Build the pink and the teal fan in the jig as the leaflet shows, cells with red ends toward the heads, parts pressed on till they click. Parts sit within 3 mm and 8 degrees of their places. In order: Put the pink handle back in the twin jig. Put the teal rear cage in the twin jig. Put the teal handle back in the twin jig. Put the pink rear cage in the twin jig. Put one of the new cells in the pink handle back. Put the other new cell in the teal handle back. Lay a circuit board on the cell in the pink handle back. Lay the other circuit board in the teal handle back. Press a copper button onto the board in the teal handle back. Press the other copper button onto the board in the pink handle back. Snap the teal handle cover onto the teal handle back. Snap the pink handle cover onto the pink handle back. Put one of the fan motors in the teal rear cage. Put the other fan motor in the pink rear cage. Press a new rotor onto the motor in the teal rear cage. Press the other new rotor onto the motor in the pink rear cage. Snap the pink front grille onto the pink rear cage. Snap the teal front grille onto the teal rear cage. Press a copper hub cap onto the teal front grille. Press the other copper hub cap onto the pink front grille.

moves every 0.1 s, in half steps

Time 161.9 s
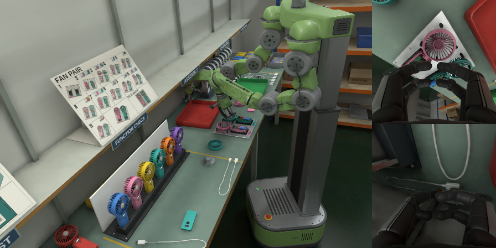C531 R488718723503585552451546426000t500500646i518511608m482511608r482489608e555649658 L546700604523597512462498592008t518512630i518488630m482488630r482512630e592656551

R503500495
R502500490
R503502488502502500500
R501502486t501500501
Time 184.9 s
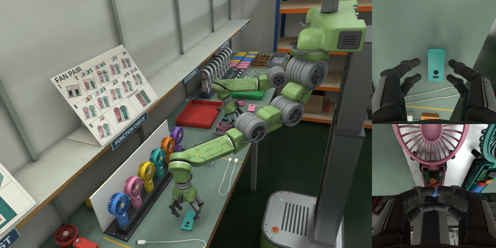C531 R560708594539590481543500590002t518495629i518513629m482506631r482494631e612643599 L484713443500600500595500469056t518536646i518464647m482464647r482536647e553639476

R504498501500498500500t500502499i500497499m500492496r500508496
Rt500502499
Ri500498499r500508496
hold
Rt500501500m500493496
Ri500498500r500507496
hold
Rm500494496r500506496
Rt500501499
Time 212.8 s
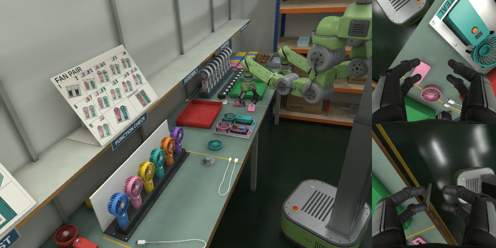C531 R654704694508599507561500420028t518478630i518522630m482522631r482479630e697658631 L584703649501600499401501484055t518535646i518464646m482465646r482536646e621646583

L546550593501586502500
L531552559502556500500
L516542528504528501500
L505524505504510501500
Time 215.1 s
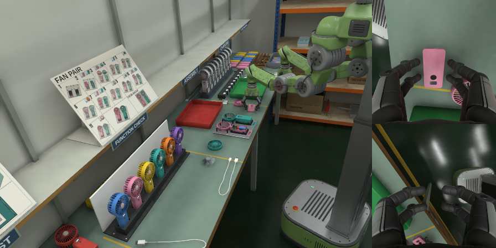C531 R654704694508599507561500420028t518478630i518522630m482522631r482479630e697658631 L591720663500600500404500529052t518533646i518465646m482466646r482534646e622650592

Lt500489500i500512500m500512500r500488500
Lt500499500i500501500m500501500r500499500
L500502498t500490496i500517495m500516495r500485495
Lt500478491i500532487m500532487r500469487
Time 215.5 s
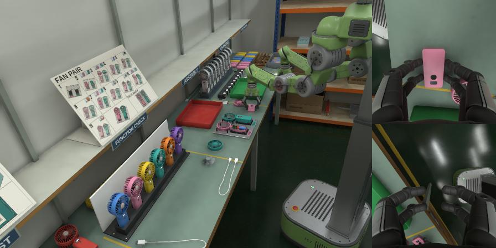C531 R655704694508599507561500420028t518478630i518522630m482522631r482479630e697658631 L592720663500600500404500529040t518527646i518471646m482472646r482527646e622650593

Lt500470487i500542480m500542480r500459480
Lt500472488r500461481
hold
Lm500540481
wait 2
L499484496
L496466491500496500500
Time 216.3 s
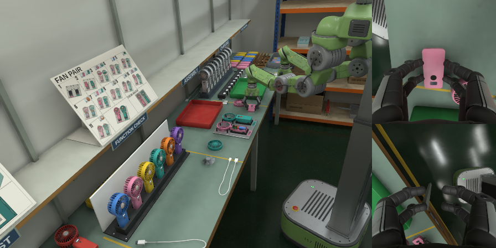C531 R654704694508599507561500420028t518478630i518522630m482522631r482479630e697658631 L592720663500600500404500529036t518525645i518473646m482473646r482526645e622650592

L486446470500482500500
L475438441500466500500
L459438410500450500500
L450446390500436500500
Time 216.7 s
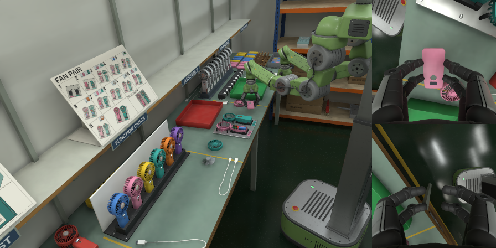C531 R654704694508599507561500420028t518478630i518522630m482522631r482479630e697658631 L587708653500600501400500508036t518525645i518473646m482473646r482526645e622649584

L444456378500428500500
L443464374498426500500
L441474373499426498500e499500432
L441482373499426498500
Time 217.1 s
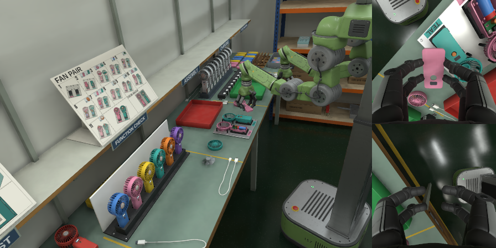C531 R654703693508599507561500420028t518478630i518522630m482522631r482479630e697658631 L575701628500600501409500458036t518525645i518473646m482473646r482526645e623649568

L441490373498424500500
L443498374498426500500
L447512383498432500500
L454524399498442500500
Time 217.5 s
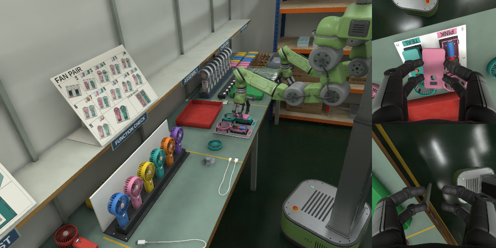C531 R654703694508599507561500420028t518478630i518522630m482522631r482479630e697658631 L563700604500600501441501419036t518525645i518473646m482473646r482526645e624649556

L470532433498460500500
L485530466498480501500
L497520487498492501500
hold
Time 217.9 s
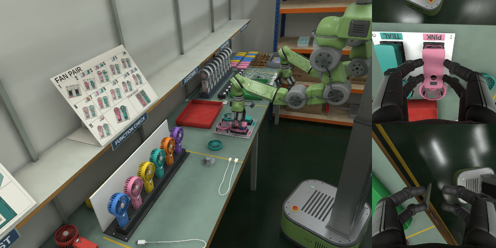C531 R654704694508599507561500420028t518478630i518522630m482522631r482479630e697658631 L559706594500600500458500409036t518525645i518473646m482473646r482526645e624651553

hold
hold
hold
hold
L500512500500502500500
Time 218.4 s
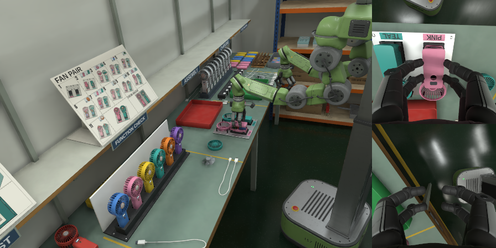C531 R654703694508599507561500420028t518478630i518522630m482522631r482479630e697658631 L559706594500600500458500409036t518525645i518473646m482473646r482526645e624651553

L502522500500504500500
L502526499
L502520499500502500500
L502512499
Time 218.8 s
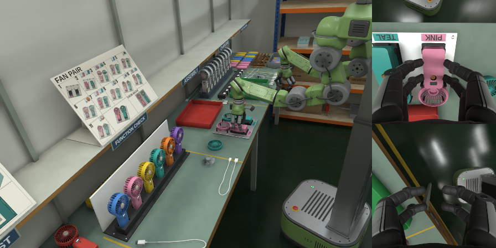C531 R654703694508599507561500420028t518478630i518522630m482522631r482479630e697658631 L559711594500600500456500410036t518525645i518473646m482473645r482526645e624653553

hold
hold
hold
L502506499
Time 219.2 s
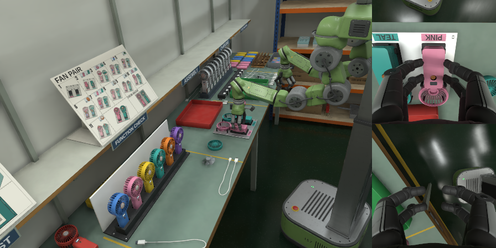C531 R654703694508599507561500420028t518478630i518522630m482522631r482479630e697658631 L559711594500600500456500410036t518525645i518473646m482473645r482526645e624653553

hold
hold
L500504498
L502504500
L502502499
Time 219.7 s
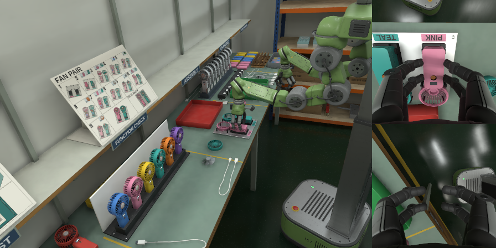C531 R654704694508599507561500420028t518478630i518522630m482522631r482479630e697658631 L559711595500600500456500410036t518525645i518473646m482473645r482526645e624653553

L501500496
L499498498
L500502500
L502504500
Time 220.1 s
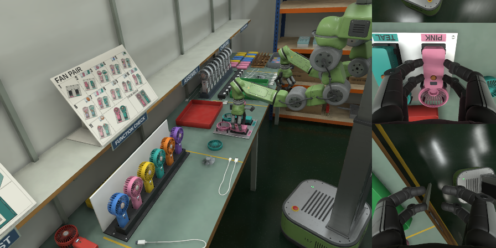C531 R654703694508599507561500420028t518478630i518522630m482522631r482479630e697658631 L559711594500600500456500410036t518525645i518473646m482473645r482526645e624653553

L502506500
L502508500
L502510499
L502510499499500498500
L502512499497500495500
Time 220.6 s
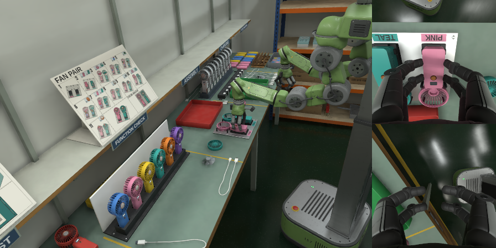C531 R655703693508599507561500421028t518478630i518522630m482522631r482479630e697658631 L559711595500600500456500410036t518525645i518473645m482473645r482526645e624653553

L502514499495500495500
L502516499
L503516497497500497500
L503518497
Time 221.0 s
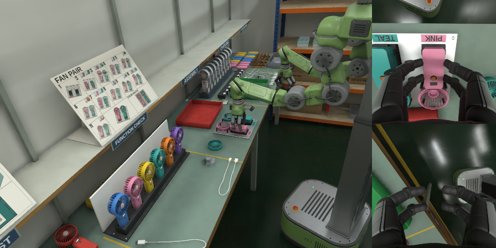C531 R655703693508599507561500420028t518478630i518522630m482522631r482479630e697658631 L559712594502600498456499410036t518525645i518473645m482474645r482526645e623653554

L503520497
L503522495501502496500
L503526495
L505528495500500498500
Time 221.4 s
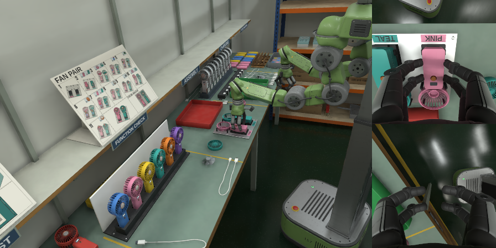C531 R655703694508599507561500420028t518478630i518522630m482522631r482479630e697658631 L559712594502600499455500411036t518525645i518473645m482474645r482526645e622653554

L498500500500500500500
hold
hold
hold
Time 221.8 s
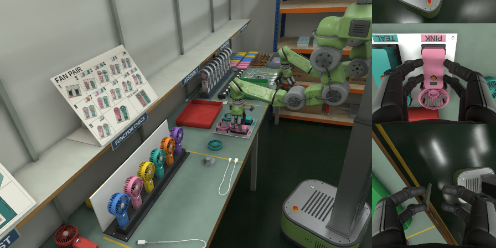C531 R654704694508599507561500420028t518478630i518522630m482522631r482479630e697658631 L559712594502600498455500411036t518525645i518473645m482474645r482526645e623653554

hold
L500500498
hold
hold
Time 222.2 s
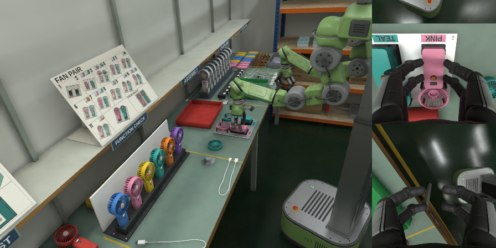C531 R654704694508599507561500420028t518478630i518522630m482522631r482479630e697658631 L559712594502600499455500411036t518525645i518473645m482474645r482526645e623653554

hold
L500498498500500500500
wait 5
L500498498500500500500
hold
Lt500474489i500539483m500538483r500463483
L500500498t500487496i500520494m500520494r500481494
L499502498501500502500t500501500i500501500m500501500r500500501
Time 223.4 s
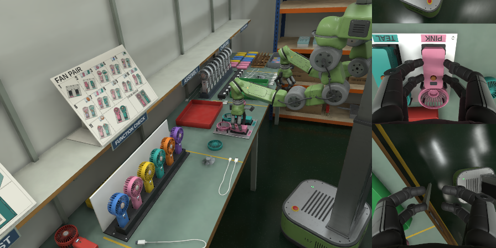C531 R654703694508599507561500420028t518478630i518522630m482522631r482479630e697658631 L559712594502600499455500411036t518525645i518472646m482473645r482526645e623653554

Li500499500m500499500r500501500
Lt500502500i500499500m500499500r500501500
L498504500t500502500i500499500m500499500r500501500
Lt500503500i500498500m500498500r500503500
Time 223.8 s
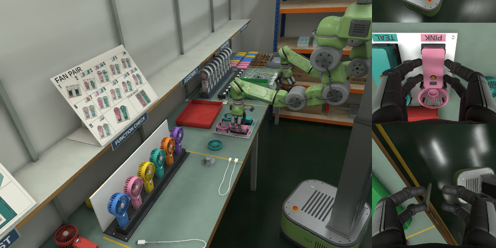C531 R655703694508599507561500420028t518478630i518522630m482522631r482479630e697658631 L559712594501600500455500410041t518527646i518470646m482470646r482528646e624653554

Lt500506500i500495500m500495500r500507500
Lt500506501i500495501m500494501
L502488499i500497501m500496501r500505501
L502474499501498502500t500501501i500500501m500500501r500501501
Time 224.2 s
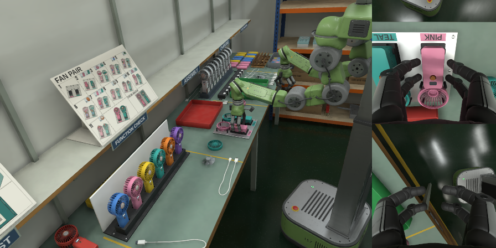C531 R654703694508599507561500420028t518478630i518522630m482522631r482479630e697658631 L559712594501600499455500411053t518534646i518465647m482465646r482534646e623653554

L491458512504492509500t500494500i500507500m500507500r500494501
L476444531510484521500t500488500i500512500m500512500r500488500
L453442551514470538500t500488500i500513500m500512500r500488500
L431448566517456557500t500497500i500506499m500506499r500495499
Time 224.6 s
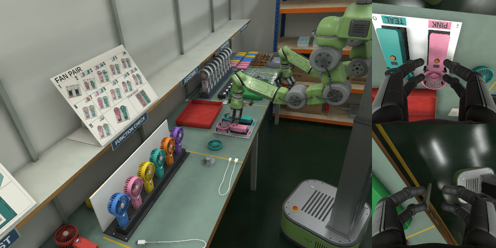C531 R654703694508599507561500420028t518478630i518522630m482522631r482479630e697658631 L555703599491600503463500407038t518526647i518472647m482472647r482527647e625652554

L422472562516448572500t500487495i500520493m500520493r500480493
L425496546511446576500t500498500i500503500m500503500r500497500
L443512526507456565500t500489497i500514496m500514496r500486496
L462516512503470548500t500504502i500494503m500494503r500506503
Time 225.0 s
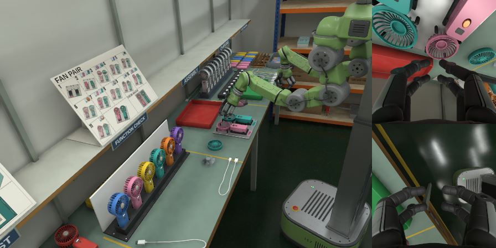C531 R654704694508599507561500420028t518478630i518522630m482522631r482479630e697658631 L537699610442581498502499400016t518517645i518485645m482485645r482515644e628659557

L481514502501484529500
hold
Lt500502501
L502500499500500502500
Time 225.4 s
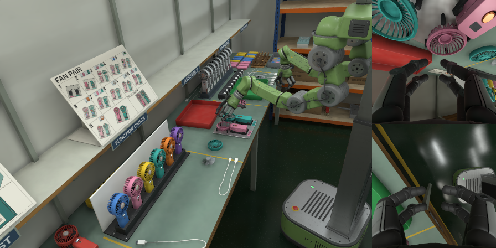C531 R654703694508599507561500420028t518478630i518522630m482522631r482479630e697658631 L534700610432574494509500400023t518520646i518481646m482481646r482519646e629661557

hold
hold
L500498498
B503502500
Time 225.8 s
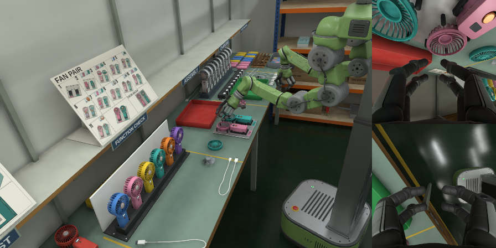C531 R654704694508599507561500420028t518478630i518522630m482522631r482479630e697658631 L534701610432573494509500400024t518520646i518480646m482480646r482520646e629661557

B510509500
B519518500
B529527499
B537534499
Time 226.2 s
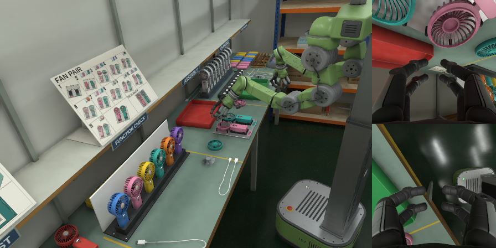C531 R644703694508599507561501420028t518478630i518522630m482522631r482479630e688658632 L524700611432573494509500400024t518520646i518480646m482480646r482520646e620661558

B544541499
B548545499
B550546499
B549545499
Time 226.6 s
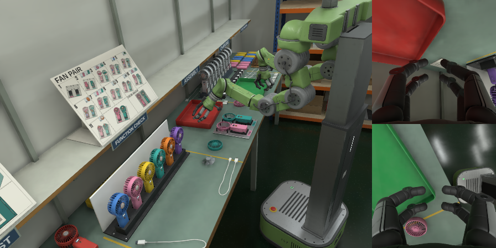C531 R619704695509599507560500420028t518478630i518522630m482522631r482479630e662658632 L499701612432573494508500400024t518520646i518480646m482480646r482520646e594661559

B546543499
B541539499
B535533500
B528525500
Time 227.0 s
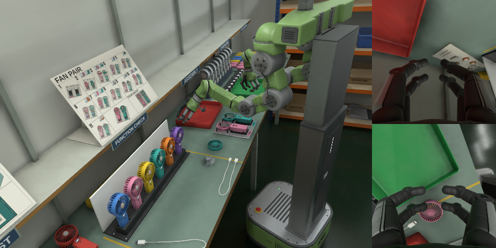C531 R593704696509599507560500420028t518478630i518522630m482522631r482479630e639658633 L473701613432573494508500400024t518520646i518480646m482480646r482520646e570661559

B519517500
hold
hold
hold
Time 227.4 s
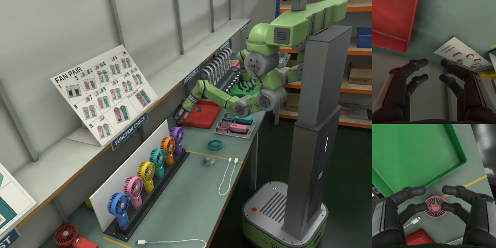C531 R590703696509599507560500420028t518478630i518522630m482522631r482479630e632658633 L469701613432573494508500400024t518520646i518480646m482480646r482520646e564661560

hold
hold
hold
hold
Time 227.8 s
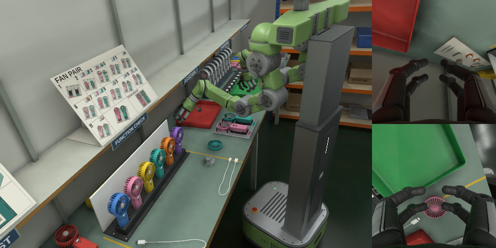C531 R590704696509599507560500420028t518478630i518522630m482522631r482479630e632658634 L469701614432573494508500400024t518520646i518480646m482480646r482520646e564661560

hold
hold
hold
hold
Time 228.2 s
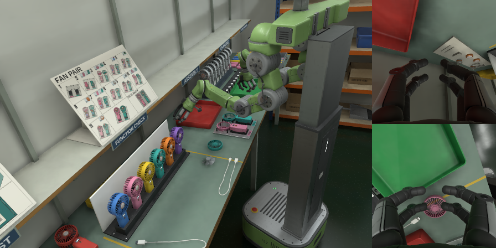C531 R590703696508599507560500420028t518478630i518522630m482522631r482479630e632658633 L470700613432573494508500400024t518520646i518480646m482480646r482520646e564661560

L493500488499492504500
L480502473499484512500
L460510454496470528500
L438518438490464541500
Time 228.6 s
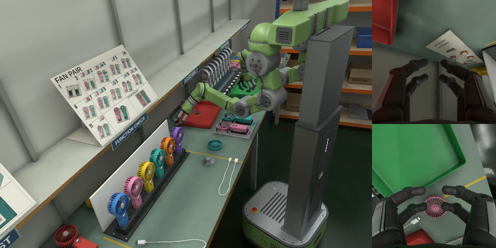C531 R590704696508599507560500420028t518478630i518522630m482522631r482479630e632658633 L465701608427567486519500402024t518520646i518480646m482480646r482520646e563663560

L424522423494488534500
L417522409499518512500
L418516405503528486500
L423504416504522472500
